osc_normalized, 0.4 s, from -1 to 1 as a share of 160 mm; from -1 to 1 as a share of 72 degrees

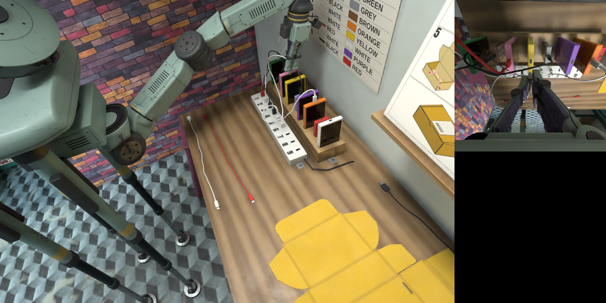R 830 82 222, -21 -2 -98, 2 -100 1, 7. Base. Camera 497 -696 798, 3 66 -75, 94 -28 -20

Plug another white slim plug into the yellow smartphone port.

[0.070, -0.004, 0.002, 0.000, -0.003, 0.000, 0.91, 0.000, 0.000, 0.000]
